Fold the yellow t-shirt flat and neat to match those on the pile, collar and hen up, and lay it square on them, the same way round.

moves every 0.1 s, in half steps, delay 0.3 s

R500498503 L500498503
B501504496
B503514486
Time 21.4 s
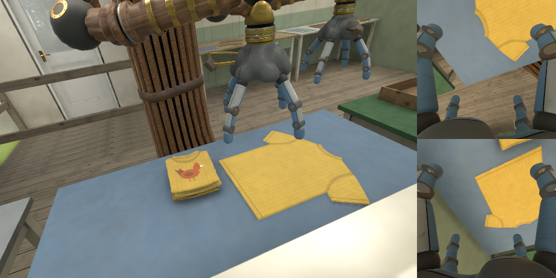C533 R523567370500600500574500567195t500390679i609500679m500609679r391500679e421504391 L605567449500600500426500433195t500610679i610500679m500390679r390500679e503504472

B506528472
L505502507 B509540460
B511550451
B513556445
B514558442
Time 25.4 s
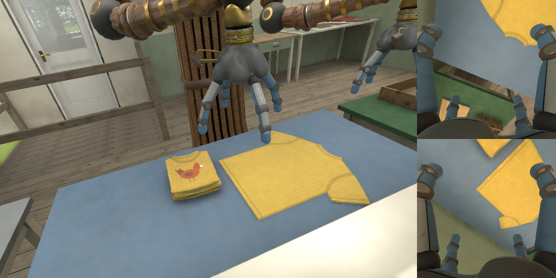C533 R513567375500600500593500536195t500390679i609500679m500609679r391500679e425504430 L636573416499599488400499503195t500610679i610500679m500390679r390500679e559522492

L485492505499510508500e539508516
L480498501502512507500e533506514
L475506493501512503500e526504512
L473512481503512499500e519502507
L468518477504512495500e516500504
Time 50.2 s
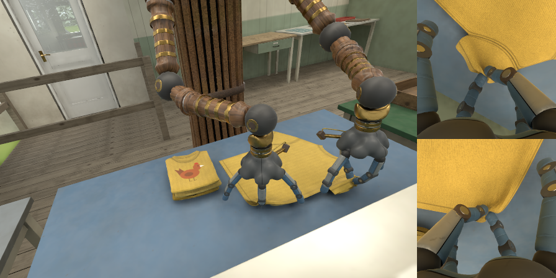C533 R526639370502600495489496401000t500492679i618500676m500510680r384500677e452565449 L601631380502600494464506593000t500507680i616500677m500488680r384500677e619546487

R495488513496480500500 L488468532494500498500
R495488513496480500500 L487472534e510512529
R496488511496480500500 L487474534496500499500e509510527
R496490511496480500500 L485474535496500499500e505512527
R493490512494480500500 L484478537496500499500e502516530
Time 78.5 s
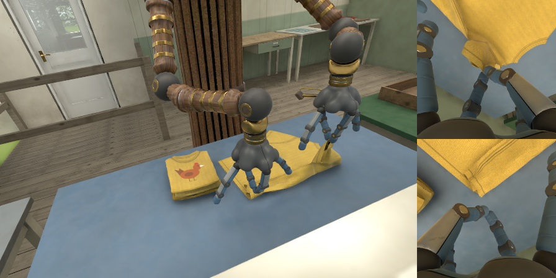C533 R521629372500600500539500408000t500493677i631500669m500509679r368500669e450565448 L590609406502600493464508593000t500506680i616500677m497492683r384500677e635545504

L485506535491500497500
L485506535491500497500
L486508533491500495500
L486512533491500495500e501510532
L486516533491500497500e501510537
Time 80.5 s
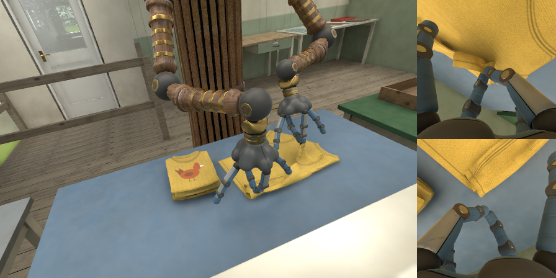C533 R521629372500600500539500408000t500493677i631500669m500509679r368500669e450565448 L578631435516589458468545583000t500506680i616500677m497492683r384500677e634556543

L495528513494500498500
L497516509496500499500
hold
hold
hold
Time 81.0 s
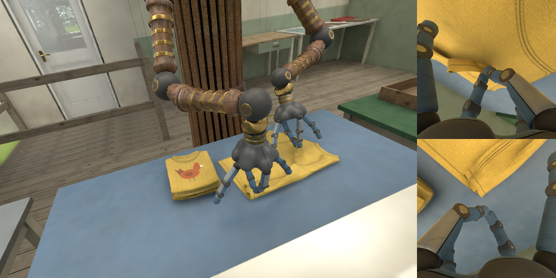C533 R521629372500600500539500408000t500493677i631500669m500509679r368500669e450565448 L577638438518587453469550581000t500506680i616500677m497492683r384500677e633557546

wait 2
R497500508t500498500i502500499m500498498r498500499
R497502514500498500500t500488502i508500494m500509500r493500495
R497504518t500479501i513500490m500520500r488500491
R497506520500496500500t500479501i512500490m500522501r488500490e493506508
R496508522m500515501e494506511
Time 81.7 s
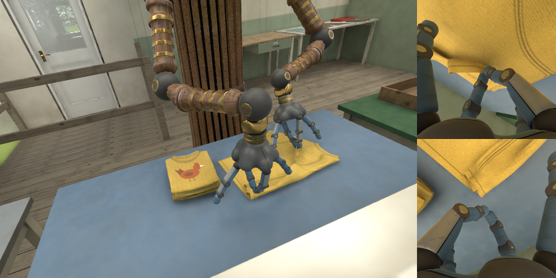C533 R521629373500600500539500408000t500492677i633500668m500510679r367500668e450565449 L577638438518587453469550581000t500506680i616500677m497492683r384500677e634557546

R496508522500496500500t500495501
R498508523500496500500m500501500
R497508525500496500500t500501500
R497508526500496500500t500501500
R495508524500496500500t500501500
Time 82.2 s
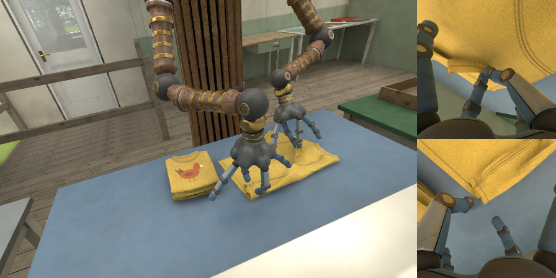C533 R520631377500600500542500409042t500469678i645500658m500530679r355500658e449567453 L577638438518587453469550581000t500506680i616500677m497492683r384500677e634557546

R495508524500496500500m500499500
R498506523500496500500t500501500
R498506523500496500500m500499500
R497506520
R496504518500498500500
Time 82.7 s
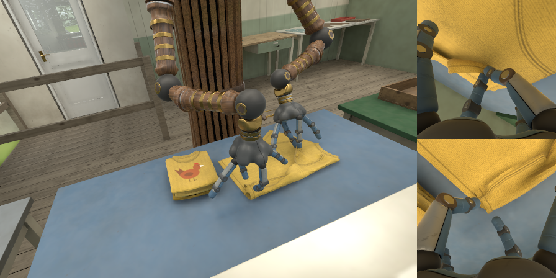C533 R520633383500600500546500411040t500470679i646500657m500530679r354500657e449570460 L577638438518587453469550581000t500506680i616500677m497492683r384500677e634557546

R496504516
R499502508500498500500
R499500504
hold
hold
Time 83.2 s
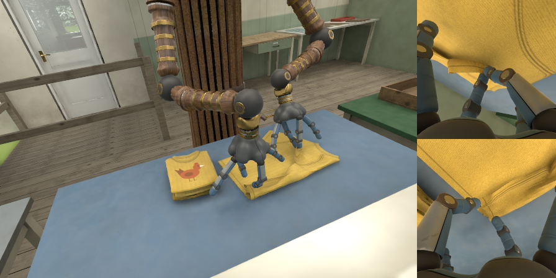C533 R519635388500600500548500412039t500471679i646500657m500529679r354500657e449573466 L577638438518587453469550581000t500506680i616500677m497492683r384500677e634557546

R497504501
R499508502500502500500
R499510502
R501512503500504500500
R500514504
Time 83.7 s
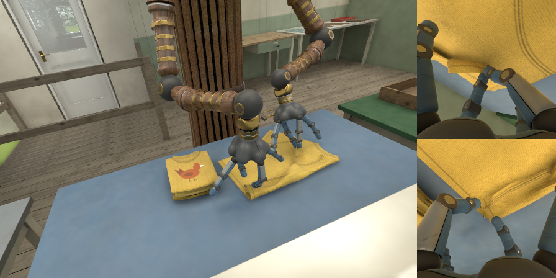C533 R519636389500600500548500412039t500471679i646500657m500529679r354500657e449573466 L577638438518587453469550581000t500506680i616500677m497492683r384500677e634557546

R500514504500504500500
R500514504
R500514504498502499500
R499512502498502499500
R499508502500502500500
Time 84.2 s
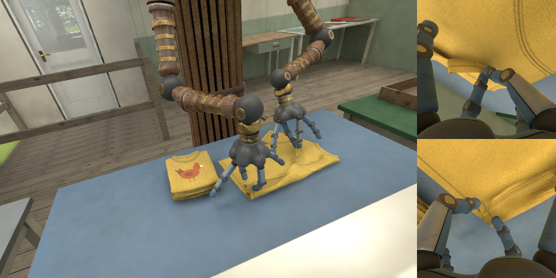C533 R520640389500600500545500411039t500471679i646500657m500529679r354500657e450573466 L577638438518587453469550581000t500506680i616500677m497492683r384500677e634557546

R499504502
hold
hold
hold
Rt500503500m500497500
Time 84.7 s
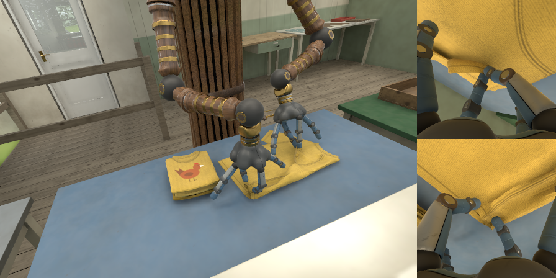C533 R520643389500600500544500410039t500471679i646500657m500529679r354500657e450573467 L577638438518587453469550581000t500506680i616500677m497492683r384500677e634557546

Rt500505500m500494500
Rt500505500
Rt500505500m500494499
Rt500505500m500494499
Rt500505500m500494500
Rt500505500
Rt500505500m500495500
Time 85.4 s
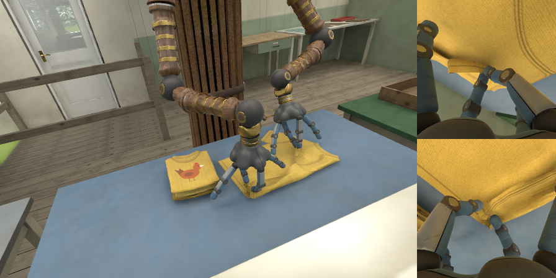C533 R520643389500600500544500410024t500478679i646500657m500522679r354500657e450573467 L577638438518587453469550581000t500506680i616500677m497492683r384500677e634557546

Rt500505500m500494500
Rt500505500m500494500
Rt500505500m500494500
Rt500505500m500493499
Rt500505500m500493499
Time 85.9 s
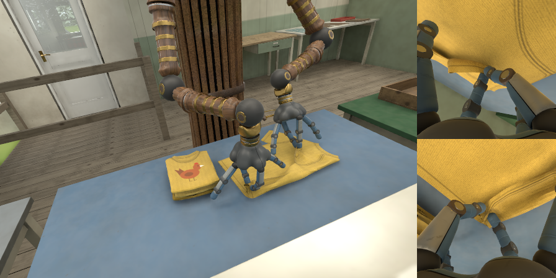C533 R520643389500600500544500410011t500485679i646500657m500516680r354500657e450573467 L577638438518587453469550581000t500506680i616500677m497492683r384500677e634557546

Rt500506500m500492501
Rt500507499m500492500
Rt500508499
Rt500511494i498500502m500485494r502500502
Rt500517490i494500505m500476488r505500505
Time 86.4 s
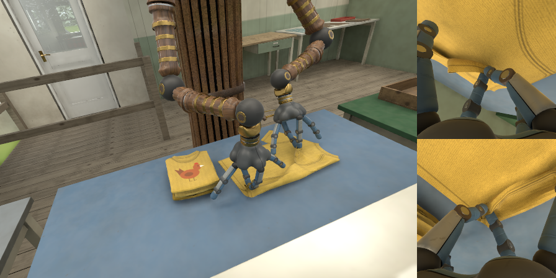C533 R520642389500600500544500410001t500489682i646500657m500509683r354500657e450573467 L577638438518587453469550581000t500506680i616500677m497492683r384500677e634557546

Rt500521486i492500506m500469482r508500506
R497502503i492500506r508500506
Ri492500506r508500506
Ri492500505r508500505
Ri492500505r508500505
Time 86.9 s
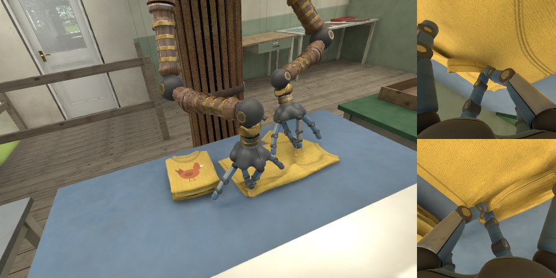C533 R520643389500600500544500410000t500487683i638500663m500505682r362500664e450573467 L577639438518587453469550581000t500506680i616500677m497492683r384500677e633557546

Ri492500505r508500505
Ri493500504r508500505
R497500503i493500504r508500505
Ri493500504r508500504
R499500504i494500503r508500504
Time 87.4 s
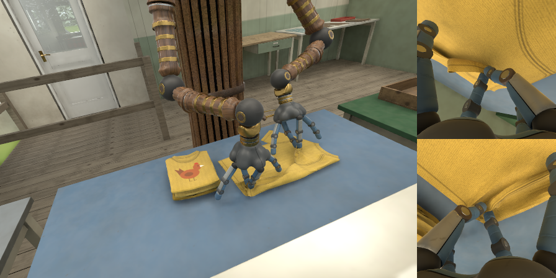C533 R520643389500600500544500410000t500486683i628500670m500505682r372500670e450573467 L577638438518587453469550581000t500506680i616500677m497492683r384500677e633557546

Ri494500503r507500503
Ri495500503
hold
R497500503
hold
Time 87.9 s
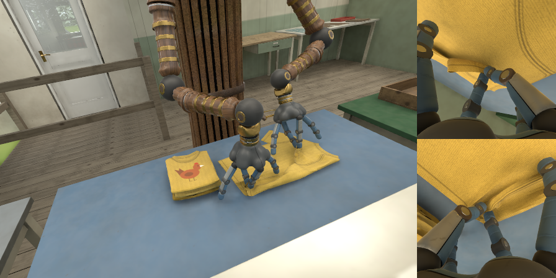C533 R520643390500600500544500410000t500486683i618500676m499505682r384500676e450573468 L577638438518587453469550581000t500506680i616500677m497492683r384500677e634557546

hold
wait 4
R497496501496500499500
R497490501495500496500e495502509
R497486503495500496500
R497488503492500497500
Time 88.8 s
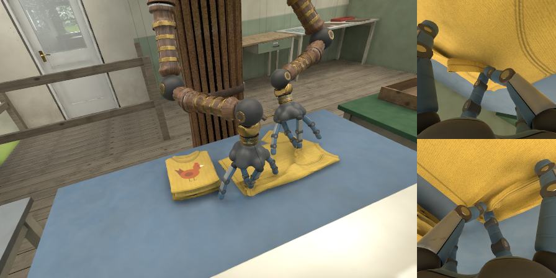C533 R520643390500600500544500410000t500486683i616500677m500505682r384500677e450574468 L577638438518587453469550581000t500506680i616500677m497492683r384500677e634557546

R497490501492500497500
R496490500494500498500
R496492500494500498500
R496494500492500497500
R495496502493500495500
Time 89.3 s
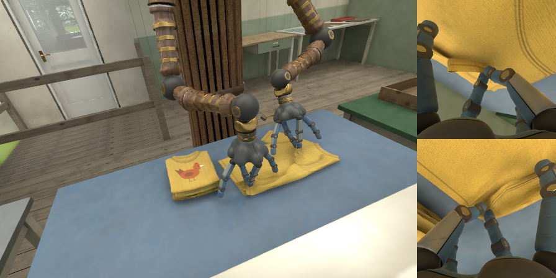C533 R519640390503600494544493410000t500486683i616500677m500505682r384500677e450575475 L577638438518587453469550581000t500506680i616500677m497492683r384500677e633557546

R492496504491500495500
R492496504491502497500
R493496502491500497500
R491498501491500497500
R490500503492500497500
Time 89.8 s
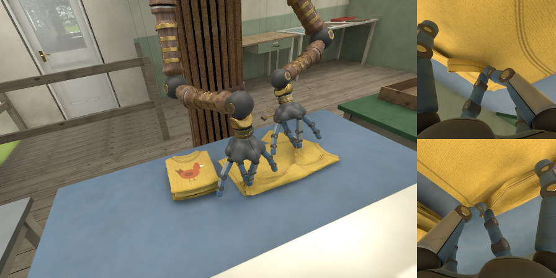C533 R518639390507599488544486411000t500486683i616500677m500505682r384500677e452577482 L577638438518587453469550581000t500506680i616500677m497492683r384500677e633557546

R490498503492500497500
R489498502492500497500
R491498501494500498500
hold
hold
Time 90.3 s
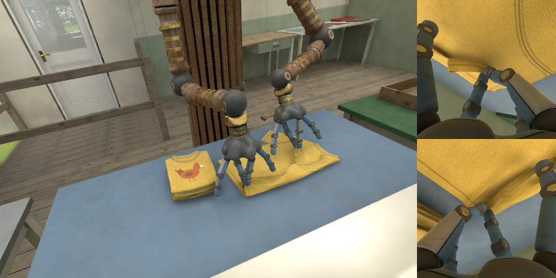C533 R516638389510597480543478413000t500486683i616500677m500505681r384500677e460579496 L577638438518587453469550581000t500506680i616500677m497492683r384500677e633557546

R499500502
hold
hold
hold
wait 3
R495502502496500499500 L497500501
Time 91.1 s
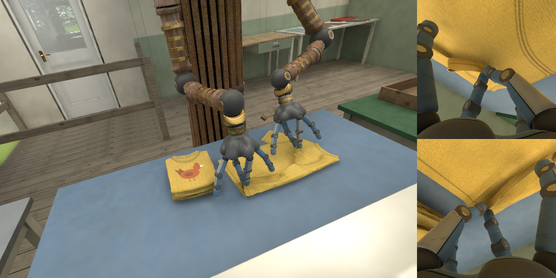C533 R516638389511597478543476413000t500486683i616500677m500505681r384500677e461579497 L577638438518587453469550581000t500506680i616500677m497492683r384500677e633557546

R493504502494500498500 L499502502
R493504502495500496500 L499504502
R493504502493502495500 L500504500
R493506502491502497500 L497504501
R492506504492500497500 L497504501
R492504504492500497500 L499504502
